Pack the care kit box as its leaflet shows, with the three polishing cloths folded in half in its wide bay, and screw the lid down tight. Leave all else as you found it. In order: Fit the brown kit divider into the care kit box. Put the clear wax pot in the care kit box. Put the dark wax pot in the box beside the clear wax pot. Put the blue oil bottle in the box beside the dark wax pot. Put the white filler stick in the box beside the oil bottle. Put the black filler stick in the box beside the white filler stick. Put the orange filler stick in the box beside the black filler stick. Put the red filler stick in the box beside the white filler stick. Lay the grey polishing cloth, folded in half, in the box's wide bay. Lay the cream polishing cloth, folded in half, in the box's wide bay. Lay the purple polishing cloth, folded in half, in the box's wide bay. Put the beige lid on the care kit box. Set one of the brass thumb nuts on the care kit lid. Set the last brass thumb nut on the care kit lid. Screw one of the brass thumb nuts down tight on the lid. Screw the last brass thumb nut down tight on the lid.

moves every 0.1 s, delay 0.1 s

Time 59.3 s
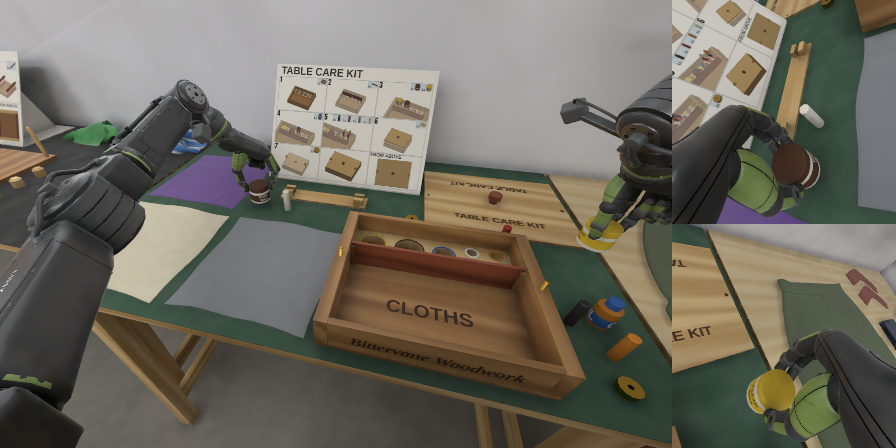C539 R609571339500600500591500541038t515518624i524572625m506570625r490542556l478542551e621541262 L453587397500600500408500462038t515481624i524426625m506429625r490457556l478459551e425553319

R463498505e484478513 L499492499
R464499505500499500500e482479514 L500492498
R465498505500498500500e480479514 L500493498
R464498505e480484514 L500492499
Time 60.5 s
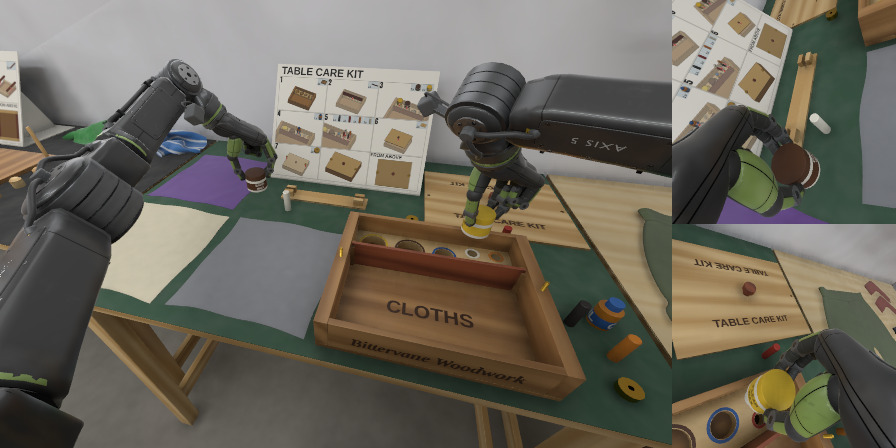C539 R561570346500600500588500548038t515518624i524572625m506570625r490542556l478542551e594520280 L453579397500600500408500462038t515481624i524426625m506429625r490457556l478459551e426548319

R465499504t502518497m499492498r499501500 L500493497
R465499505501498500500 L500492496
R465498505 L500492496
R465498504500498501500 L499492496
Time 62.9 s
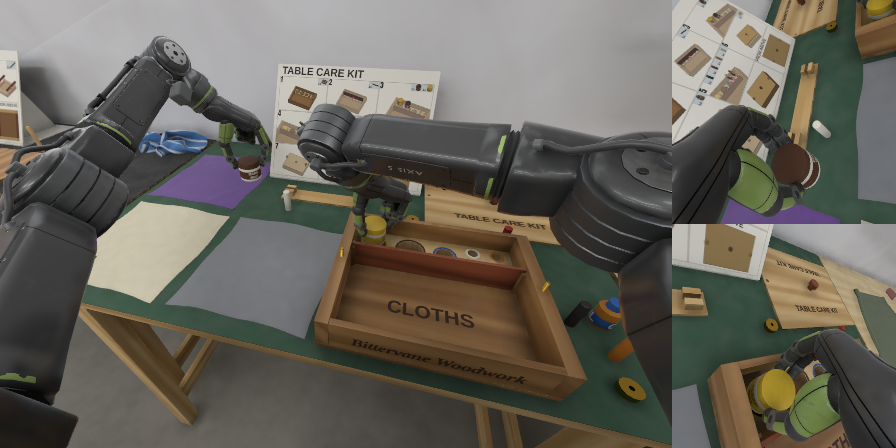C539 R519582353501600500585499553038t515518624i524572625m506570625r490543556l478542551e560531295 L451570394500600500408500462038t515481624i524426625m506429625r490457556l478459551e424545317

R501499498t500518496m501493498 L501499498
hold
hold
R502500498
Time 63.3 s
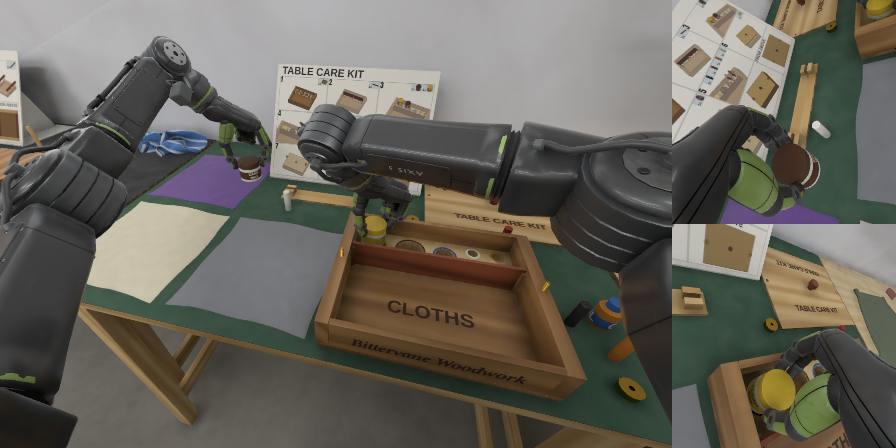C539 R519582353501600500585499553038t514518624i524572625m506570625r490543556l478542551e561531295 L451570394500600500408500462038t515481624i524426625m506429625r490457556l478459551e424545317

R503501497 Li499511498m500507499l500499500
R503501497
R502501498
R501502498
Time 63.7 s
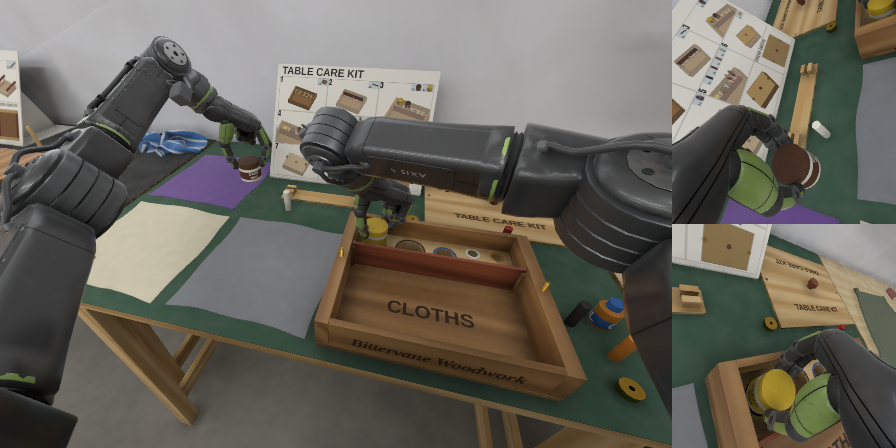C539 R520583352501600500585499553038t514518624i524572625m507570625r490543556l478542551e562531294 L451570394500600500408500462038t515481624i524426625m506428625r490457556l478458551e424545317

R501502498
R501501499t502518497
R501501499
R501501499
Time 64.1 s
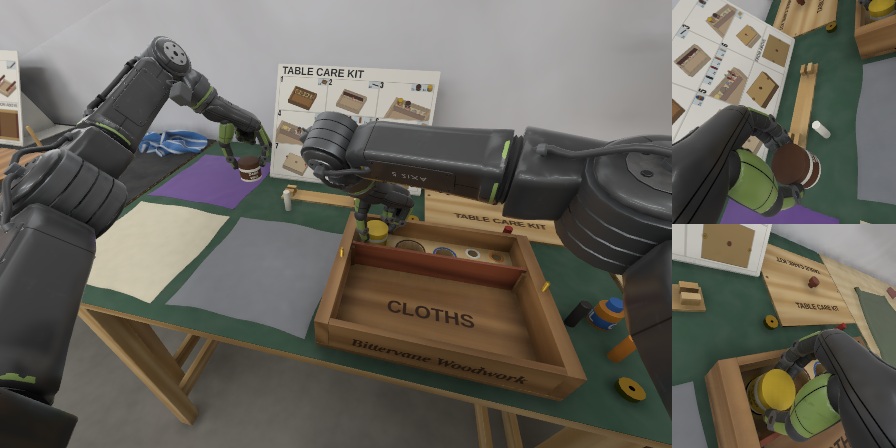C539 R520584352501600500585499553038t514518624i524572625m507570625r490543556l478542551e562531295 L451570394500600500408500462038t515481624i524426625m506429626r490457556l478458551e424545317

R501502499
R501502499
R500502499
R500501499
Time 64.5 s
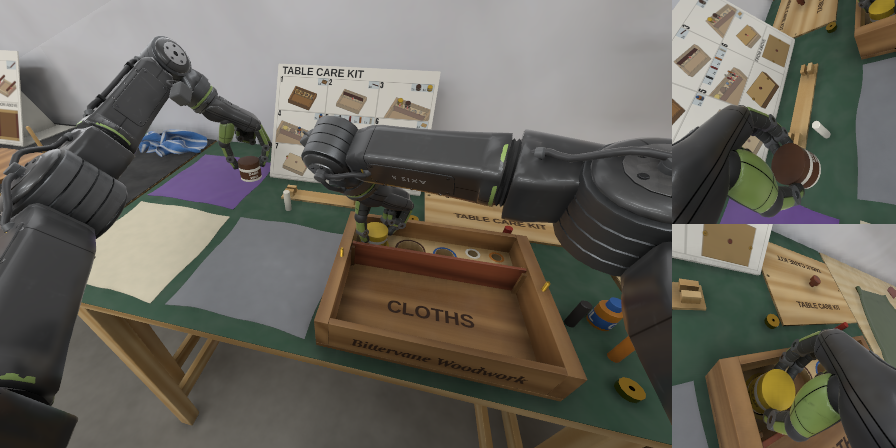C539 R520586352501600500585499553038t514518624i524572625m507570625r490543556l478542551e562532295 L451570394500600500408500462038t515481624i524426625m506428626r490457556l478458551e424545317

R501502499
R501503499
R501503499
R501497499
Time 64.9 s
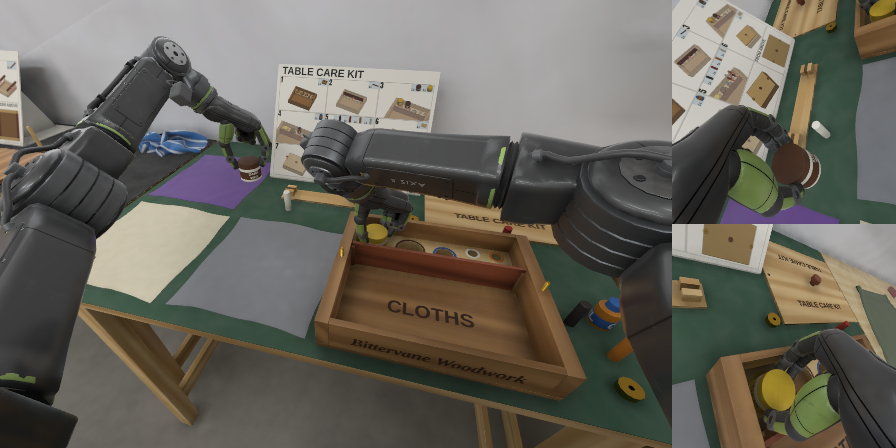C539 R519589353501600500585499553038t514518624i523572625m507570625r490543556l478542551e560535296 L450572395500600500407500462038t515481624i524426625m506429626r490457556l478458551e422547319

R501496500
hold
R501499499
Rt503518496
hold
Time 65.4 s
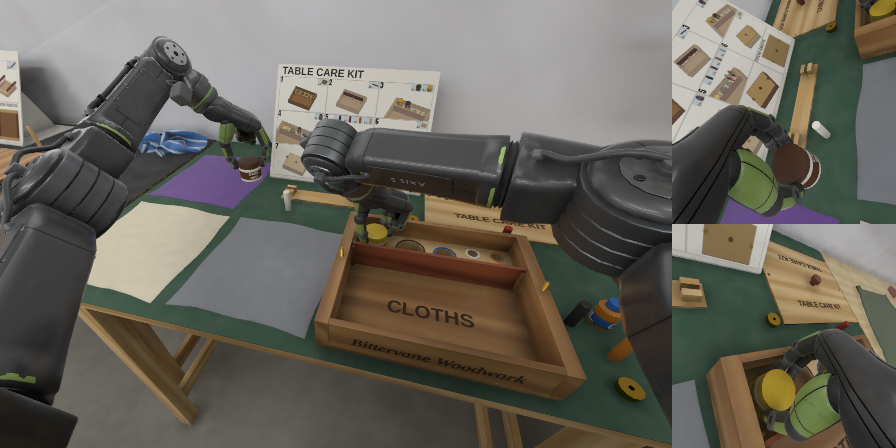C539 R520586352501600500585499553038t514518624i523572625m507570625r490543556l478542551e562533295 L451570394500600500408500462038t515481624i524426625m506429626r490457556l478458551e424545318

Rt501510499i500495499m500496499
Rt499501500i500499500m500499500
Rt499498500i500502500m500502500
R501498499t499497500i500505500m500505500
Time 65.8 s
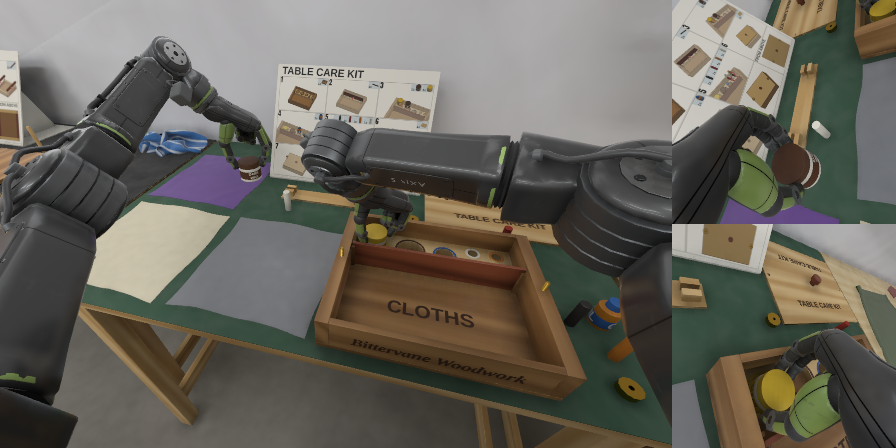C539 R520586352501600500585499553040t515517625i524572625m507570625r490543556l478542551e562533295 L451570394500600500408500462038t515481624i524426625m506429626r490457556l478458551e424545317

hold
Rt500498500 Lt501483497i498511498m500508497
R501499499t500500499i500504500
Rt500501500i500504500
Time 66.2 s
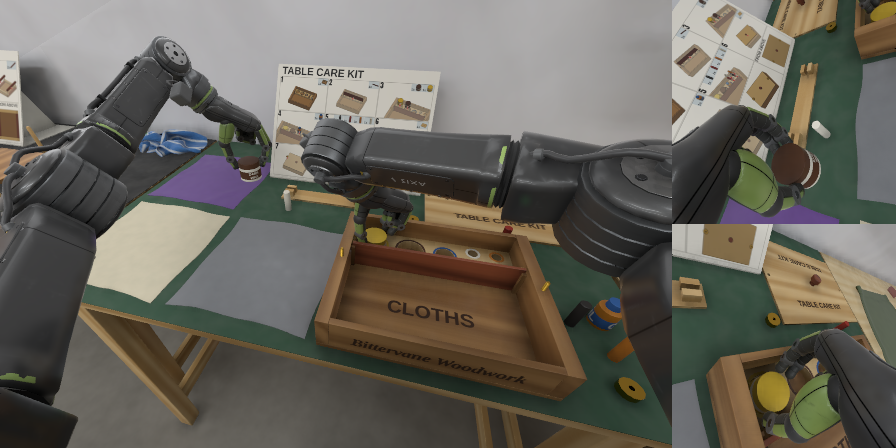C539 R520586352501600500585499553046t514514625i523574625m507575625r490543556l478542551e562532295 L451570394500600500408500462038t515481624i524426625m506429626r490457556l478458551e424545317

Rt500501500i501505500
hold
R501499498i501505500
Ri501506501
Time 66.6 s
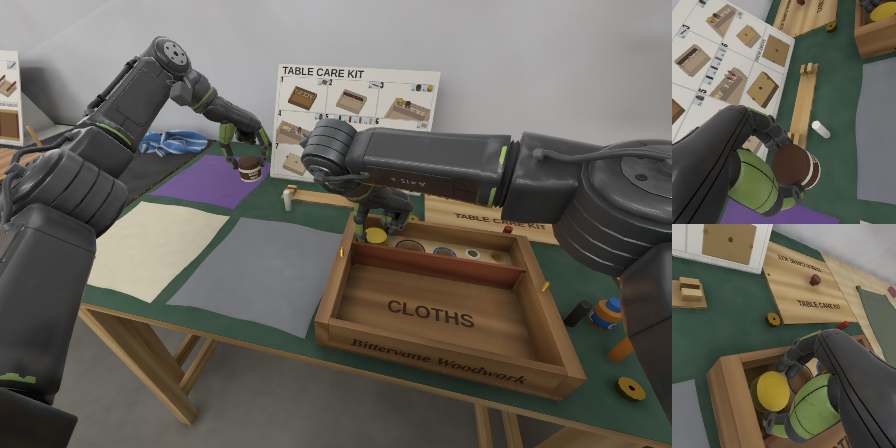C539 R520586352501600500585499553046t514514624i523575625m507575625r490543556l478542551e562532295 L451570394500600500408500462038t514481624i523427625m506429625r490457556l478458551e424545318

hold
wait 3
R501495499 L504498497
R501490499 L508498495
R501484499i500500499m500502500r500500501l500500501 L512499492
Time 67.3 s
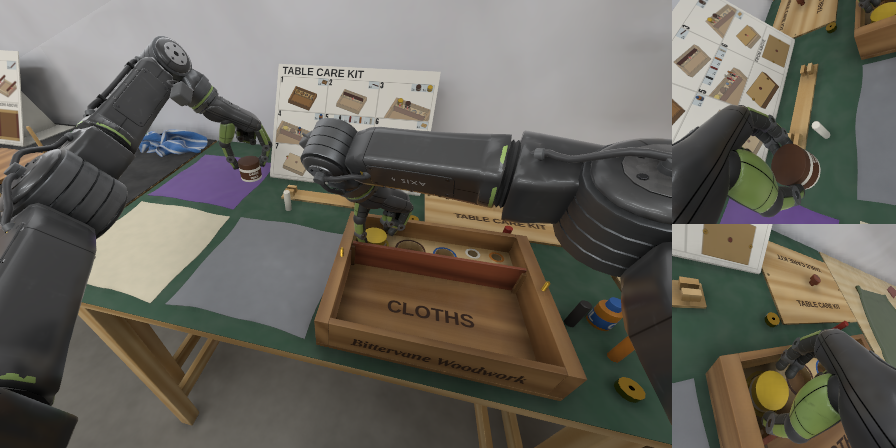C539 R520585352501600500585499553048t514514624i524579626m507575625r490543556l478542551e562532295 L452570393500600500408500462038t514481624i523427625m506429625r490457556l478458551e423545317

R501479498t500501500i500498499r500499502l501498503 L516498489500501500500
R504473496t501501500i500497500r500498506l501497504 L522498486
R509471494r500499504l500499503 L527498485
R519478490t501501500l500499502e517480490 L530498484500501499500
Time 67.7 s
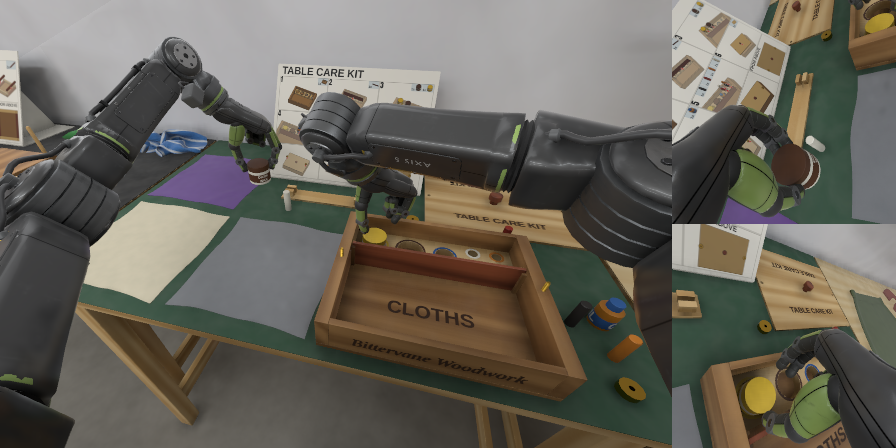C539 R521577351501600500585499553048t514515624i524578625m507577625r490542559l478540554e562528293 L459570389500600500407500463038t514481624i523427625m506429625r490457556l478458551e420548316

R529487486r500500502l500500502e525476486 L531498483
R534493485t500501500e530479484 L531498482500501500500
R534497484r500500502l501500502e531488486 L530498482
R535499484r500500502 L530499483500501500500
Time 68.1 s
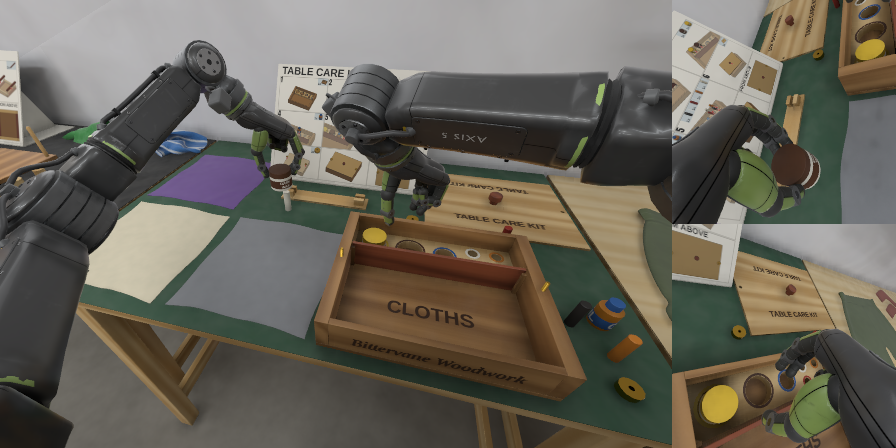C539 R532570346501600501585499553047t515516624i524577626m507577625r490541562l478540556e573518288 L472570383500600500407500464038t514481624i523427625m506429625r490457556l478458551e419551316

R535499485r500500502l501500502 L530499484
R535499485r500500502 L531498483500501499500
R534499484 L531498482e505498502
R534499484r500499501l500500501 L531498482500501500500
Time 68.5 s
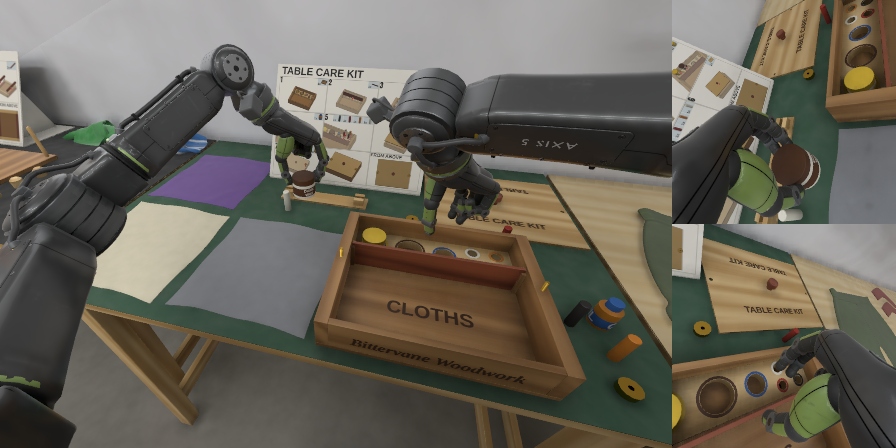C539 R547570340500600501585499553046t515516624i524577626m507577625r490541565l479540558e588517282 L485570376500600500406500465038t514481624i523427625m506429625r490457556l478458551e420552317

R534499484r500499501 L530498483500501500500
R535500484499500501500 L531499483500502500500
R535499485 L530499483
R535499485 L530498483
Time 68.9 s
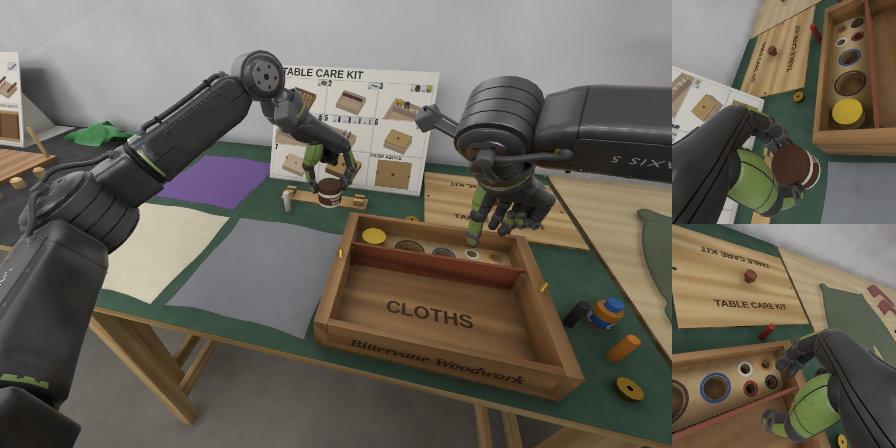C540 R557575336500600500585500553046t515516624i524577626m507577625r490540566l478539559e596521275 L494574372500600500405500468038t514481624i523427625m506429625r490457556l478458551e419556322

R534499484 L530498483500501499500
R533498484 L530498483
R533499485 L530499483500501500500
R534499485 L530498483
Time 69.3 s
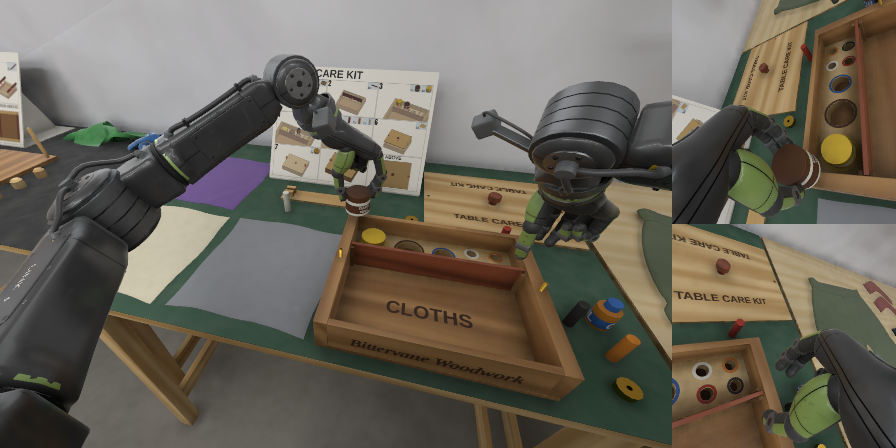C540 R572574330499600500585500553046t515516624i524577626m507577625r490540566l478540559e608524265 L507574365500600500405500469038t514481624i523427625m506429625r490457556l478458551e426556324

R534499485 L530498483500501500500e519495503
R533499485e518508471 L529499483e518494502
R533499485e516508471 L528500483501501500500
R532498485 L526503484
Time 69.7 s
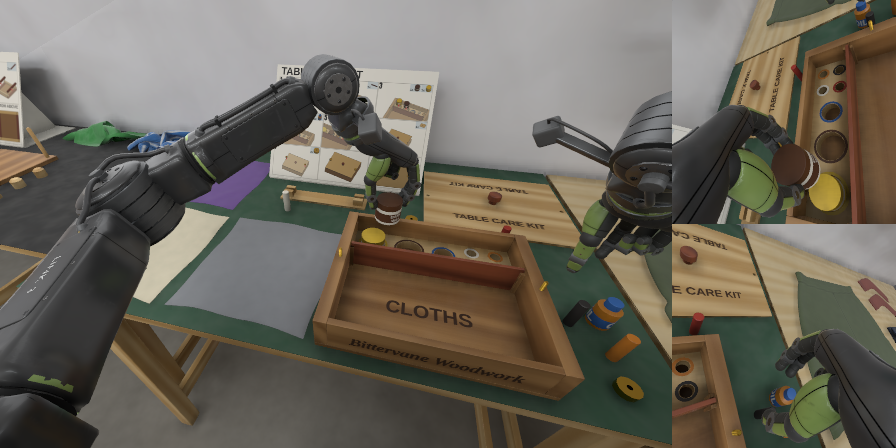C539 R592571321499600500585500553046t515516624i524577626m507577625r490540566l478540559e622524250 L525570355500600499405500469038t514481624i523427625m506429625r490457556l478458551e439550322

R529500486 L523508487500501499500
R523506489 L514515491
R515512493 L505519496
R507514496 L499518498
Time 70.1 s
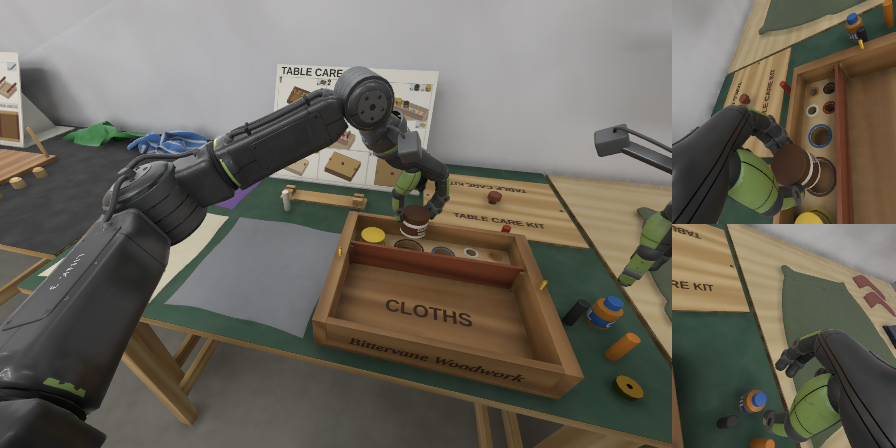C539 R603573316499600500585500553046t515516624i524577626m507577625r490540566l478540559e626531240 L534576351500600500404500471038t514481624i523427625m506429625r490457556l478458551e443553324

R501514498 L498515499500500500500
R499511499 L499510499
R499507499 L499506499
R499503499 L499502499
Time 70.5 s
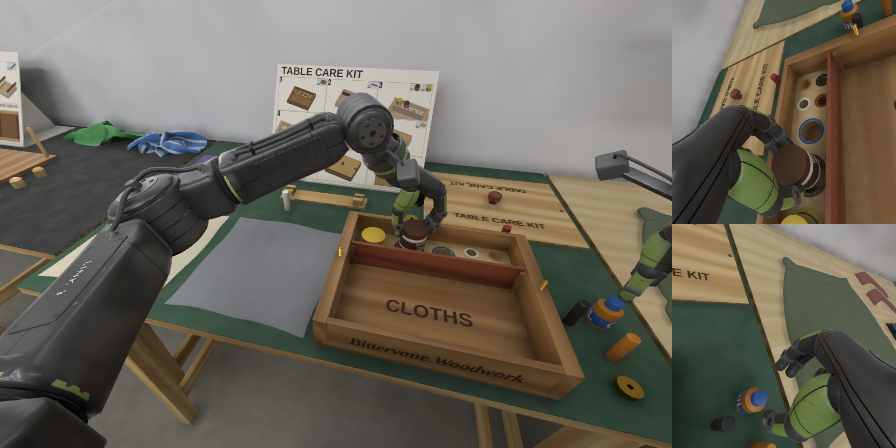C539 R606580315500600500585500553046t515516624i524577626m507577625r490540566l478540559e628534238 L534583350500600500404500471038t514481624i523427625m506429625r490457556l478458551e442557324

hold
L499499500
hold
hold
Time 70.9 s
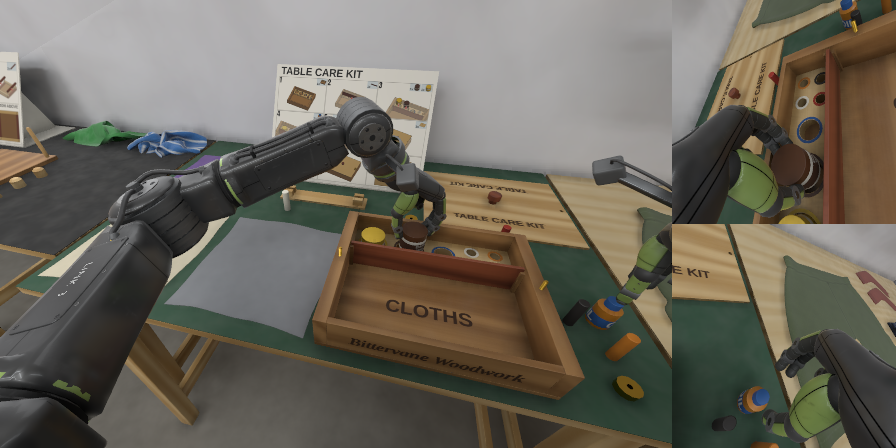C539 R606581315500600500585500553046t515516624i524577626m507577625r490540566l478540559e628535238 L534584351500600500404500471038t514481624i523427625m506429625r490457556l478458551e442558324

hold
R498499500 L498498499
R497498500 L497498500
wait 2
R499499499
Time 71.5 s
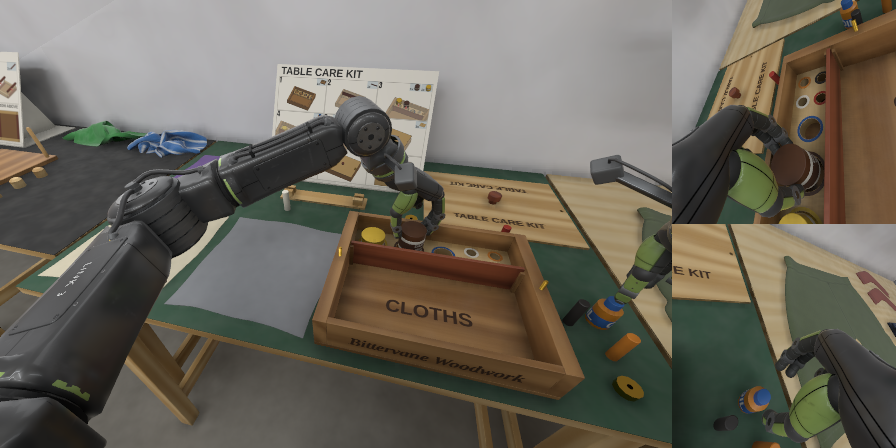C539 R605581316500600500585500553046t515516624i524577626m507577625r490540566l478540559e628534239 L533584351500600500404500471038t514481624i523427625m506429625r490457556l478458551e442558324

hold
R499500499t500505500i500494500m500495500 L499500499
R499502499 L498501500
R498503499t500505500m500495500 L498501500
R498503499m500498500 L498501500
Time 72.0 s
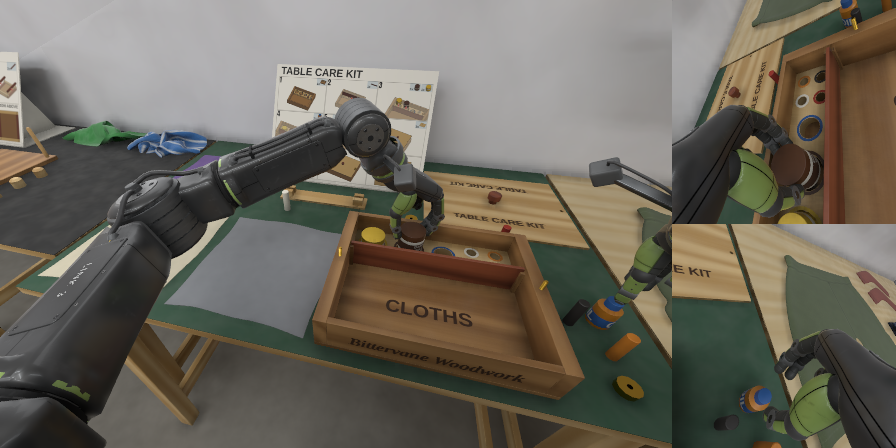C539 R605582315500600500585500553038t515520624i524572626m507573625r490540566l478540559e628535239 L533584351500600500404500471038t514481624i523427625m506429625r490457556l478458551e442558324

R498503499t500507499i499496499m499496499r500500499l501500499 L498502499
R498503499t500501500i500500499m499500500r500500501l501500500 L499502499
R498503499i500501500r500500501 L499502499
R498504499r500500501 L499501499
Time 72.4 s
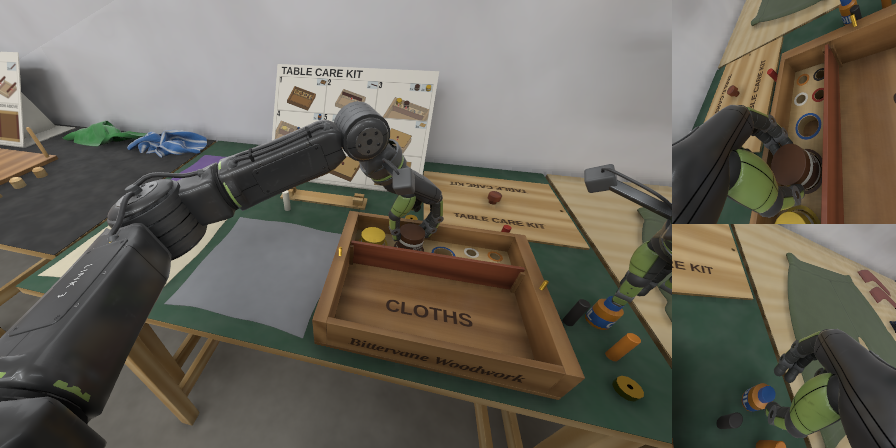C539 R605584315500600500585500553031t515524624i523570625m506570625r490540566l479539559e628535239 L533586351500600500404500471038t514481624i523427625m506429625r490457556l478458551e441559324

R498504499 L499501500
R498503499m501500500 L499501500
R499503499 L499501499
R499503499 L499501499
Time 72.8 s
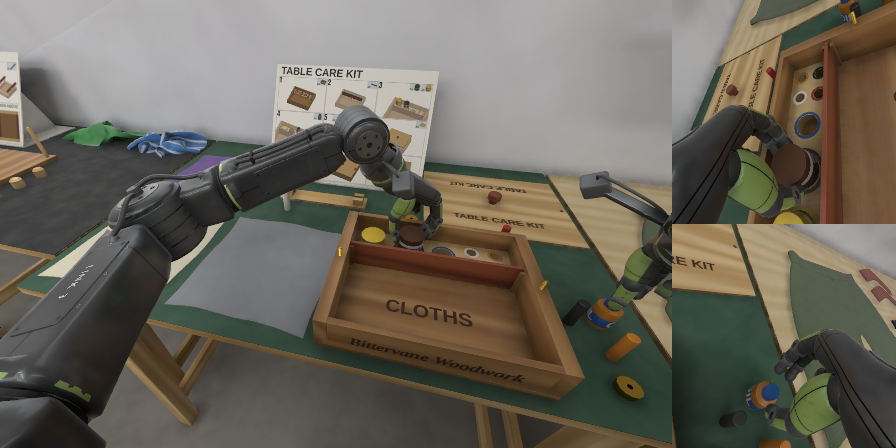C539 R604586315500600500585500553034t515522624i524572625m506572625r490540566l479539559e628536239 L533587351500600500404500471038t514481624i523427625m506429625r490457556l478458551e441559324

R499503499 L499501499
R499503499 L499502499
R499504499 L499502500
R499504500 L498501500m500506499
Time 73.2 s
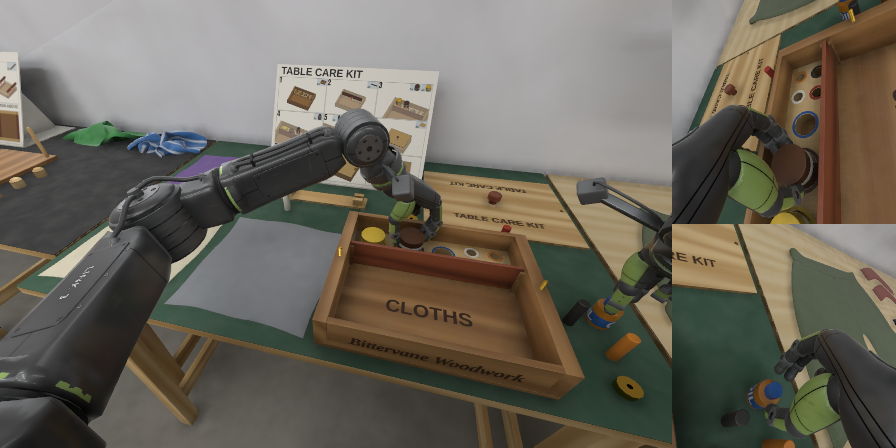C539 R604588315500600500585500553034t515522624i524572625m507572625r490540566l479539559e628537239 L533588351500600500404500471038t514481624i523427625m506429625r490457556l478458551e441560324

R499503500 L498501500
R499503500 L499502500
R499502499 L499502499
hold
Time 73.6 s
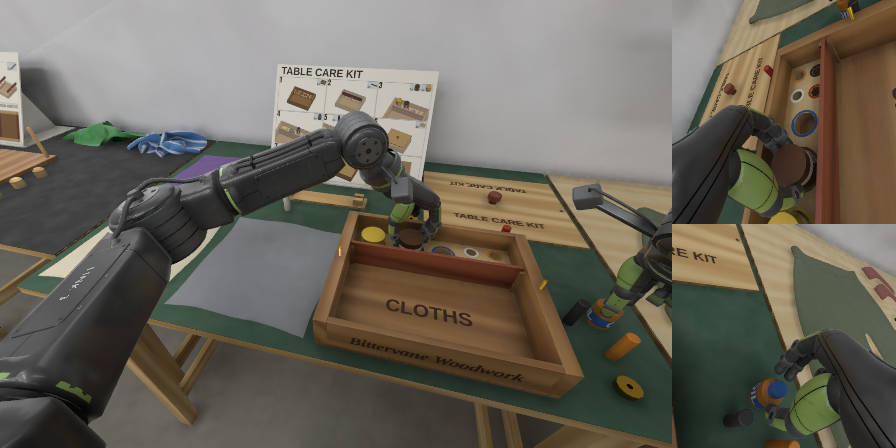C539 R604590315500600500585500553034t515522624i524572625m507572625r490540566l479539559e628537240 L533589351500600500404500471038t514481624i523427625m507429625r490457556l478458551e441561324

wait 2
Rt500505500i500495500m500495500 L499499500t501491499i500505499m500503499
R499499500 L499498500t500501500i500501500m500501500
Rt500505500i500494500m500495500 L499497500t500502500i500498500m500498500
Rt500504500i500494500m500495500 L499497499t500504500i500496500m500495500
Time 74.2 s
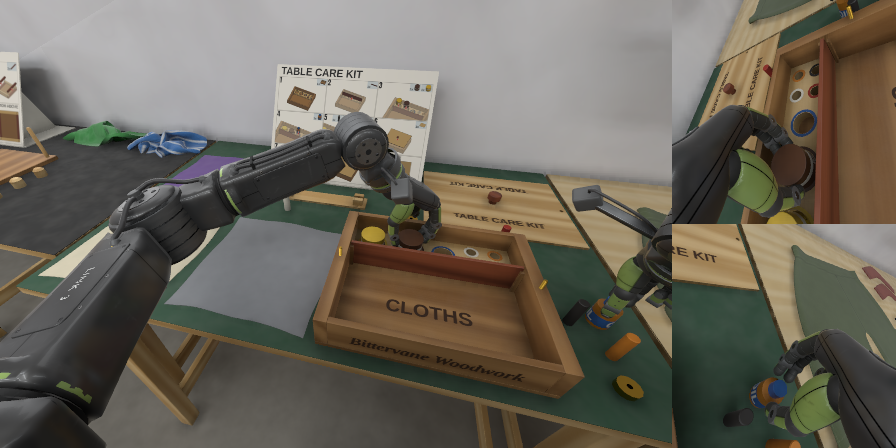C539 R604590315500600500585500553028t515525624i524568626m507568625r490540566l479539559e628538240 L533589351500600500404500471040t514482625i524426625m507429625r490457556l478458551e441561324

Rt500504500i500494500m500495500 L499497499
Rt500504500i500494500m500495500 Lt500501500i500498500
Rt500504500i500494500m500494500
Rt500499500i500494500m500499500 Li500501500
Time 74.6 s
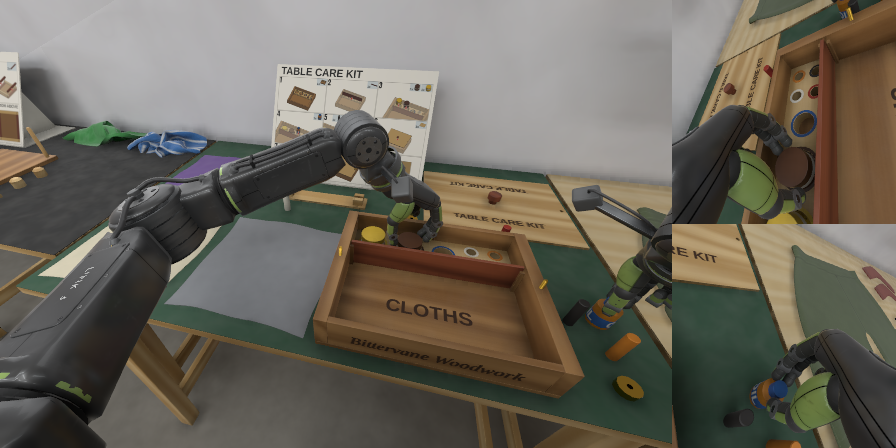C539 R604590315500600500585500553018t515529625i524562626m507563626r490540566l479539559e628538240 L533588351500600500404500471047t514486625i524423625m507425625r490457556l478458551e441560324

Ri500493500
Rt500500499
Rt500508498i499497498m499495498r500500499
Rt501513497i498496498m499493498r500500497l500500498 Lm499499500
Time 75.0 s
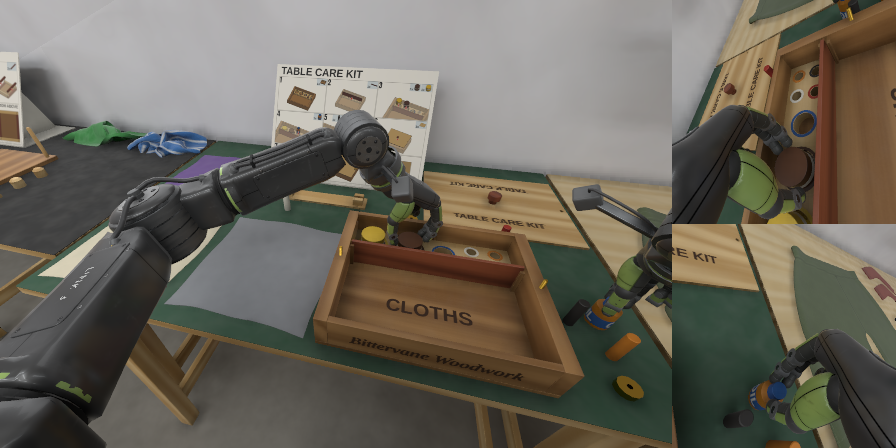C539 R604590315500600500585500553017t515527625i525558627m507562626r490540566l479539559e628538239 L533588351500600500404500471046t514485624i523423625m507425625r490457556l478458551e441560324

Rt501515497i498496498
Rt502513497i499495498m500494498r500500497l500500497
Rt502510498r500500497
Rt502510497i499493497m500492496r500500497l501501498
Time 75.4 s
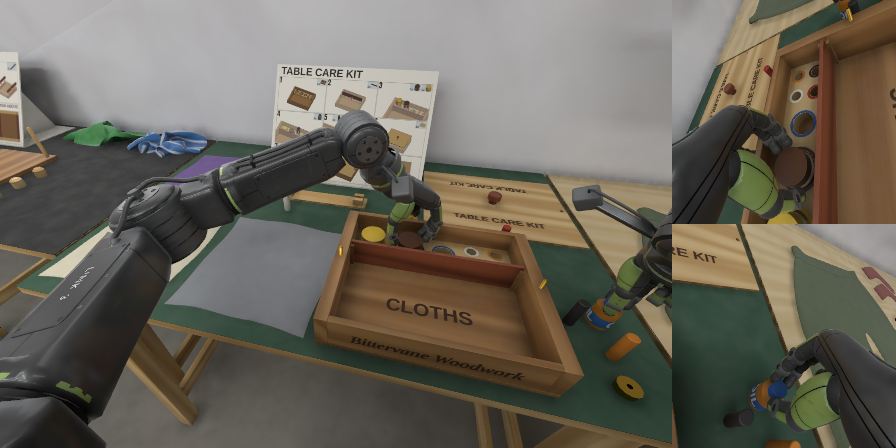C539 R604590315500600500585500553015t515530624i524559626m506562626r490540564l479540557e628538240 L533588351500600500404500471046t514485624i523424625m506424625r490457556l478458551e441560324

R499499499t501509498i499494498m500493497r500500497l501501498 L499498499t501494500i500505500m500504500r500502510l501503509
R499495499m500494497r500500497l500501498 L499494499
R499491499l500500498 L499490499500499500500
R499484500m500497499r500501497l500500498 L499484499500497500500i500500499m500501500
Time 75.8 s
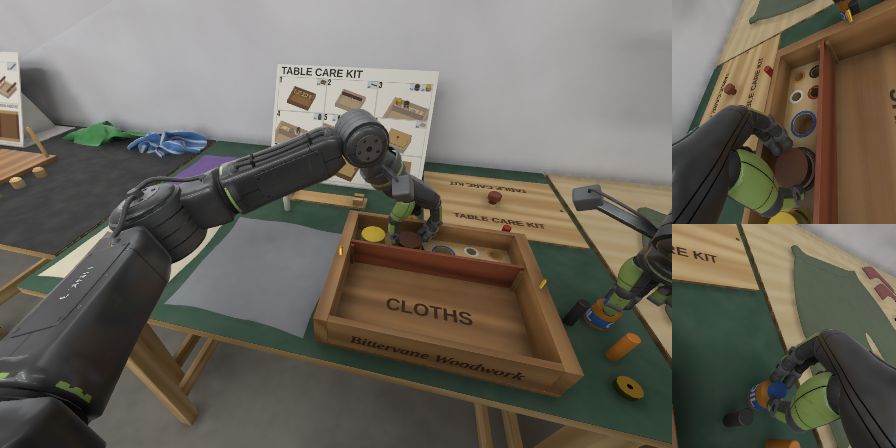C539 R604589315500600500585500553013t515531624i525559626m506559625r490540560l479541554e628537239 L533587351500600500404500471040t515482625i524427625m506427625r490459563l479461557e441560324

R499479500e498490499 L498478499500496500500t501493499i500503500m500504499r500500499l500500499e501485500
R499472500t502509498i498493498m500499500l500501498e498492500 L494473502500495500500t501490498i500504499m500505498r500500497l501500497e499482500
R498468500e497488499 L489472506500495500500t500498500i500500501m500501500r500501500l501500500
R493469502i498492498r500501499 L481479511500494500500t499503501m500498501l500500501
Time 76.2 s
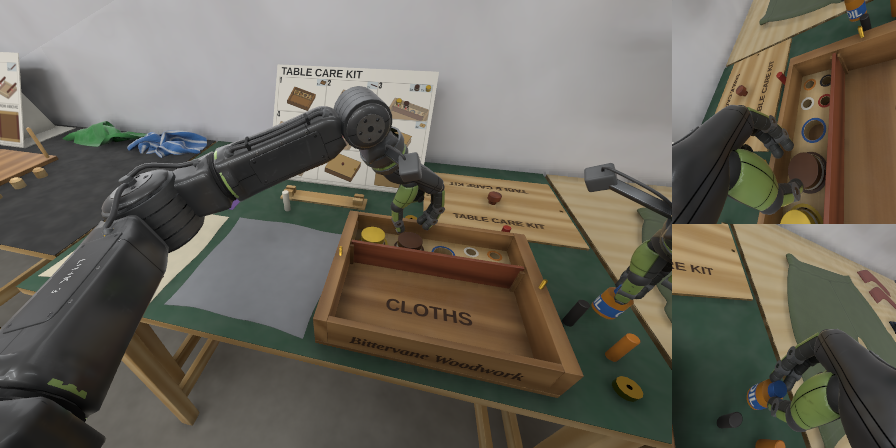C539 R604581315500600500585500553012t515531624i525559626m506558624r490541558l479541552e628535239 L532579351500600500406500465029t516475624i524430625m506431625r490459565l479461559e441554324

R487471506i498491497 L473488516500494500500i500498501r500500502
R479480511r500501499 L469495519500494500500
R474489514t502510497r499501499 L469498519500494500500t500501500
R472495516 L470499519500494500500
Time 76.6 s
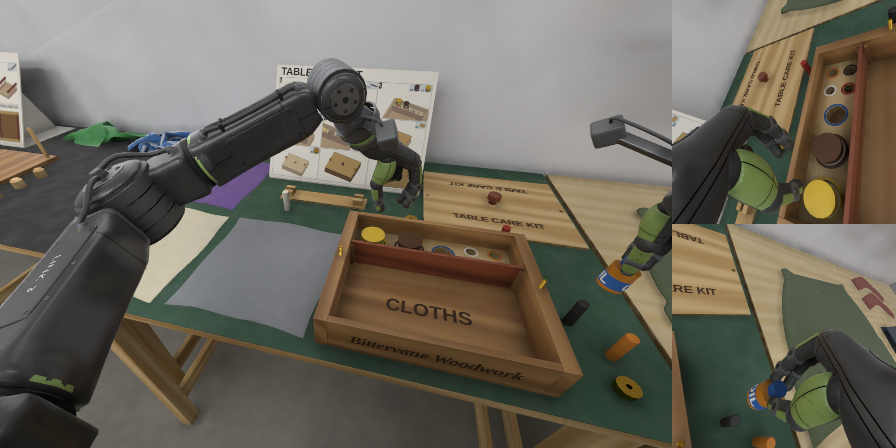C539 R599570318500600500585500553012t515531625i524559626m506558625r490542557l478541551e624528244 L522573358500600500410500457033t515477625i524429626m506429625r490460566l479461559e435552323

R471498516r500501499 L470498519501494500500
R471499516 L469498519501494500500
R470499516t502511497m500498499e480489525 L469498519500494500500e484498496
R470498516 L470498519500494500500e486498496
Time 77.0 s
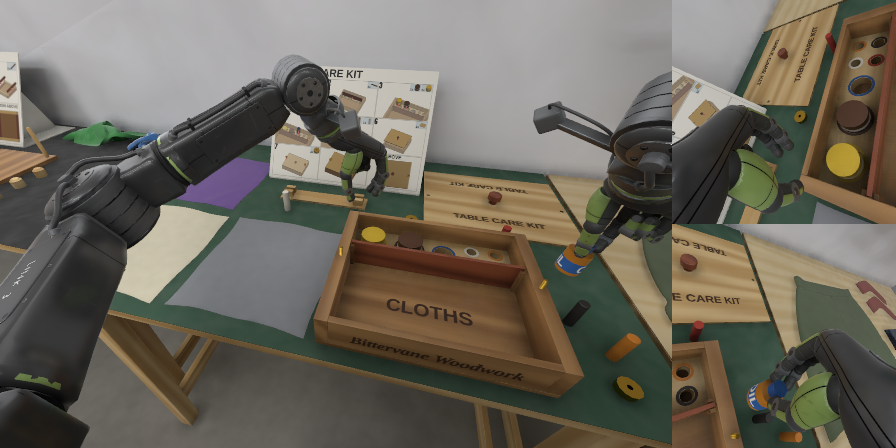C539 R589567325500600500585500553012t515531624i524559626m506558625r490543556l478542551e619522254 L510571365500600500414500449034t515478625i524429626m506429625r490460566l479461559e429551320

R471498516i498491496 L470498519500494500500e487498496
R471499515 L470499519500494500500
R471499515 L470498519500494500500
R471499516t502512497i498490497 L469498518501494501500
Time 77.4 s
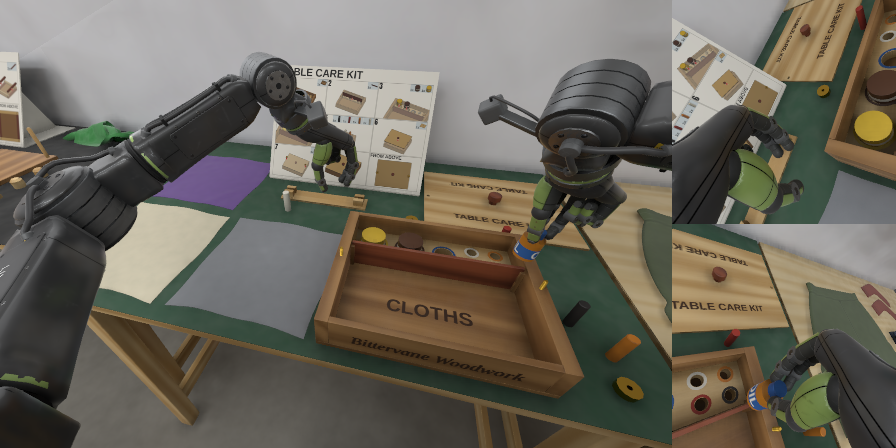C540 R571571334500600500585500552012t515531624i524559626m506558624r490543556l478542551e604522267 L493575377500600500419500442034t515478625i524429626m506429625r490460566l479461559e418554322

R471499516 L470498518501494501500
R472499515 L471498519500494500500
R472499515 L471498519500494500500
R473502515 L471498518500494500500
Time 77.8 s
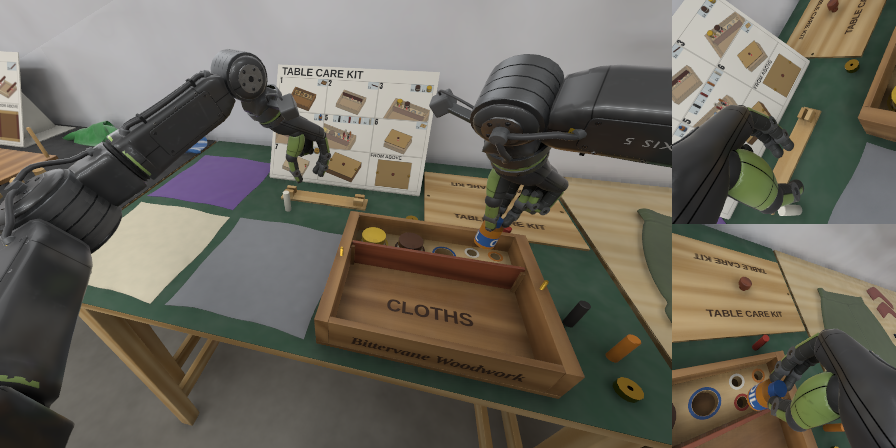C540 R558571342500600499585500552012t515532624i525559626m506558624r490543556l478542551e594521277 L480574386500600500425500434034t515478625i524429626m506429625r490460566l479461559e414554320

R476506513 L472499517500494500500
R484513508501500500500 L477504514501496501500
R492519504 L484510509501497501500
R498520501 L493514504
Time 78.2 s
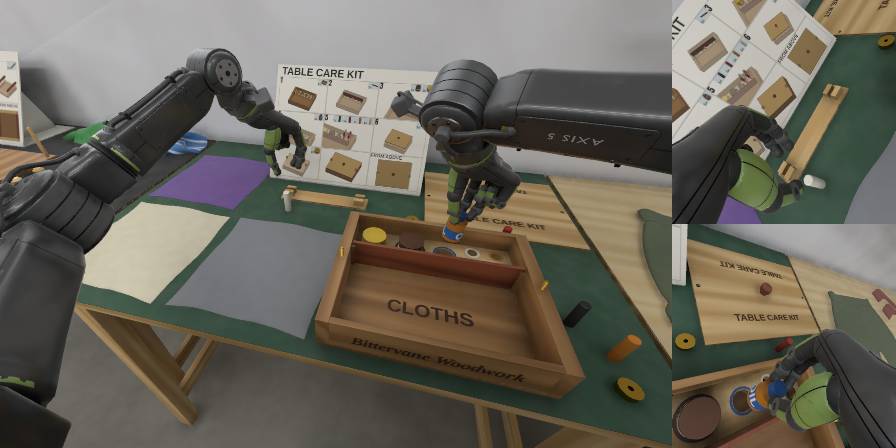C540 R548575348500600500585500552012t515532624i525559626m506558624r490543556l478542551e585522284 L468575394500600500430500429034t515478625i524429626m506429625r490460566l479461559e412554319

R501515499t504511497 L498515501
R502511498 L500512499
R501507498 L501507499
L501503499
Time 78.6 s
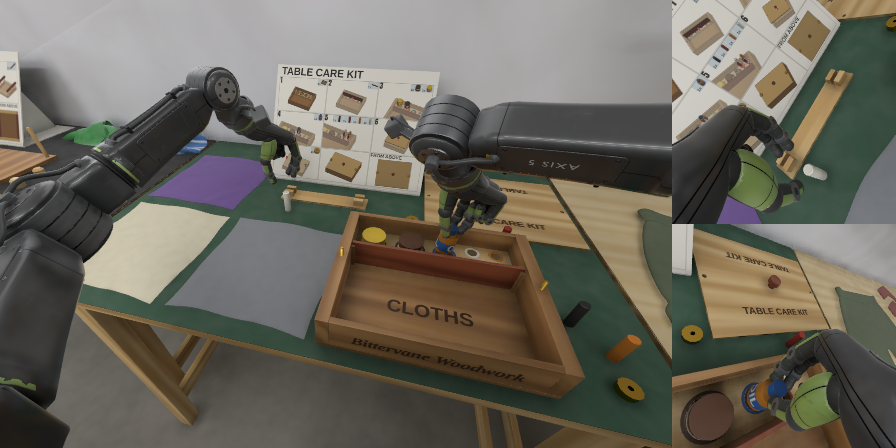C540 R547582348500600500585500552012t515531624i525559626m506558624r490543556l478542551e585526285 L465582395500600500431500427034t515478625i524429626m506429625r490460566l479461559e411558319

R501500499
hold
L501498498
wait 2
L502498498
R502499498
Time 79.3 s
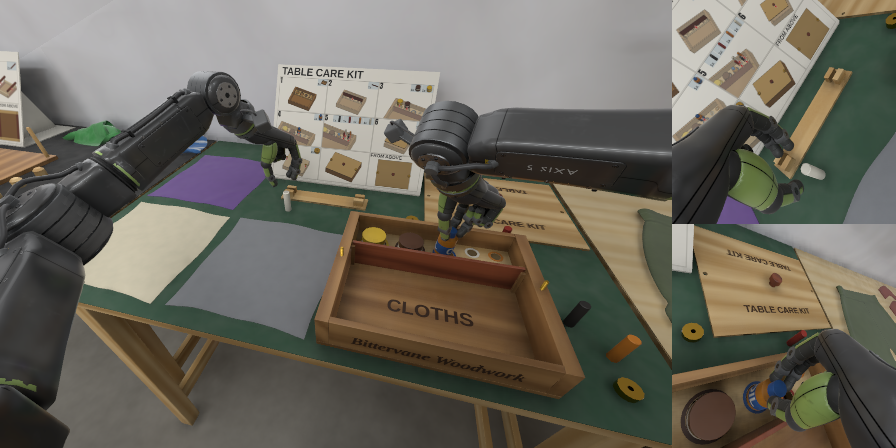C540 R547583348500600500585500552012t516531624i525559626m506558624r490543556l478542551e585526286 L465583395500600500431500427034t515478625i524429626m506429625r490460566l479461559e410558319

Rt502512497i497489496m500499500
hold
R501499499
hold
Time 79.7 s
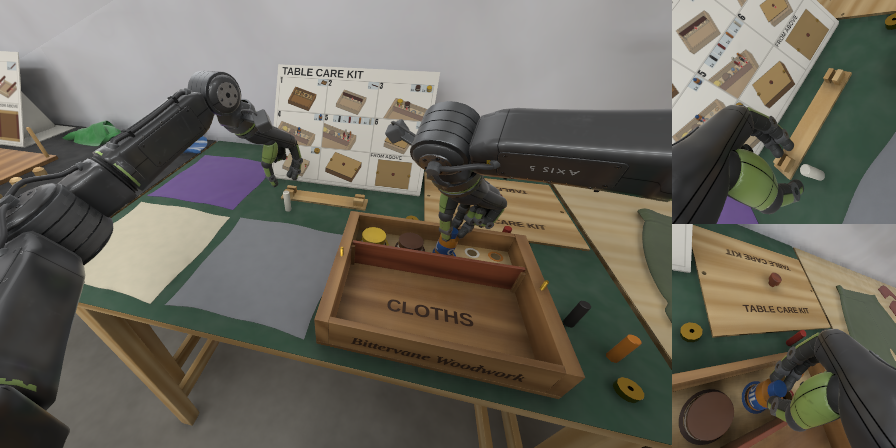C540 R548583348500600500585500552012t515531624i524559626m506558625r490543556l478542551e585526285 L466583395500600500431500427034t515478625i524429626m506429625r490460566l479461559e410558319

L501500499t500496499i500503499m500502499
R502500500 L501502499t501492499i500505499m500504499r500500498l500499498e499499500
R503501500 L501503499t500497500i500502500m500501500r499500500l501500500e499499500
R502502499 L500503499t500495499i500502500m500502500r500500499l501500499
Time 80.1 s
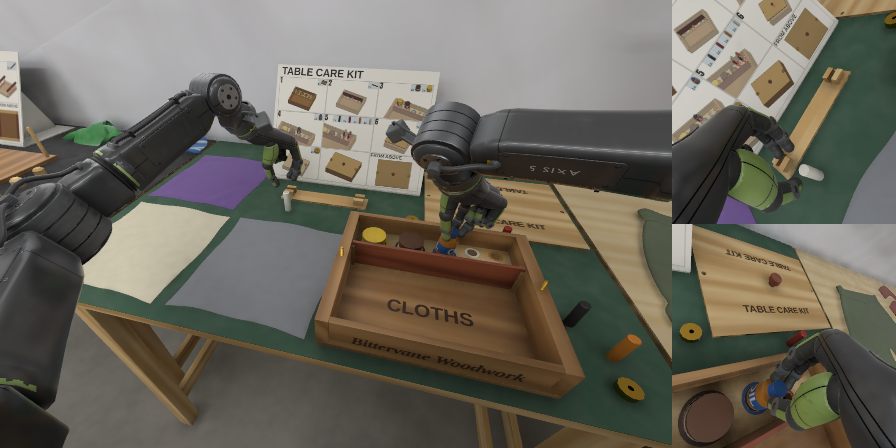C539 R553580346500600500585500553012t515531625i524559626m506558625r490543556l478542551e591522283 L470580392500600500432500427026t515473624i524432625m506431625r490460565l478461559e415554315

R501502499 L501504499t500503501i500499501m500499501r500500501l500500501
R501501499 L501504499i500499500
R501501499 L501503498r500500501l500500501
R501501499 L500503498t500502500
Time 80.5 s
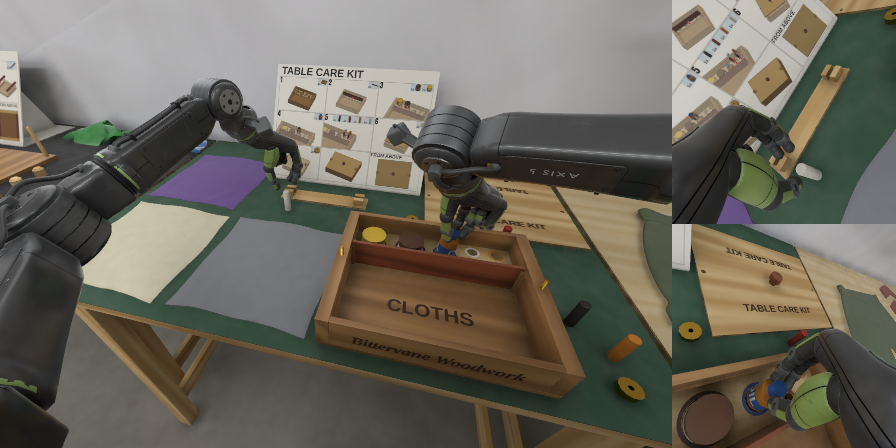C539 R553581346500600500585500553012t515531625i524559626m506558625r490543556l478542551e591523283 L470582392500600500432500427028t515474625i524431626m506431626r490460566l478461559e415555315

R501502499 L500504499
R500502499 L501504499
R500501499 L501503499
R500501499 L501503499
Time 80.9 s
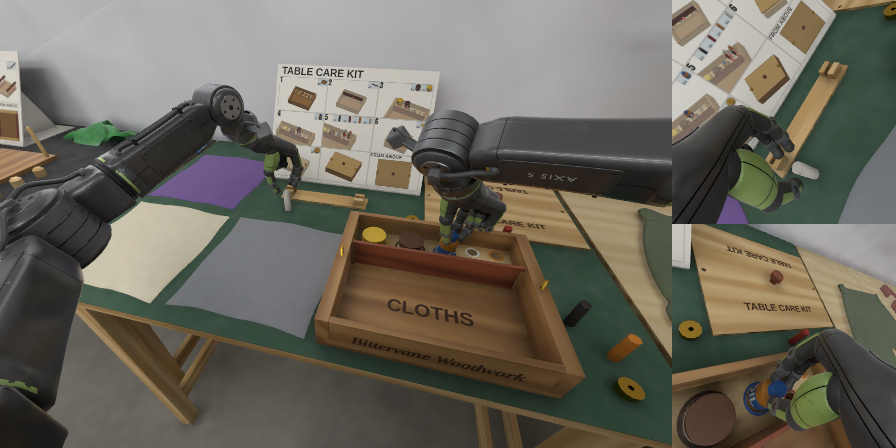C539 R553582346500600500585500553012t515531625i524559626m506558625r490543556l478542551e591523283 L470584392500600500432500427030t515475624i524431625m506431626r490460566l479461560e414556314

R501502499 L500504499
R501502498 L500504499
R501502498 L501503499
L501503498
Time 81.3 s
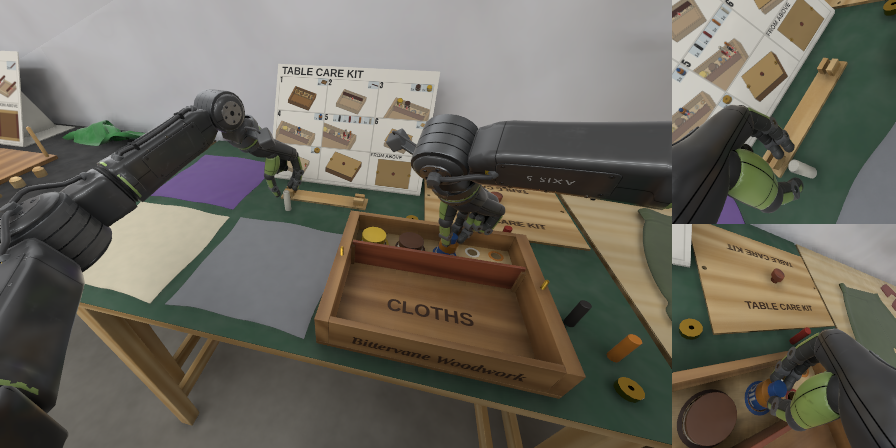C539 R553583346500600500585500553012t515531625i524559626m506558625r490543556l478542551e591524284 L470586392500600500432500427030t515476624i524431625m506431626r490460566l479461560e414557314

R500501499 L501504498
R500502499 L500504499
L500502499
R501500499
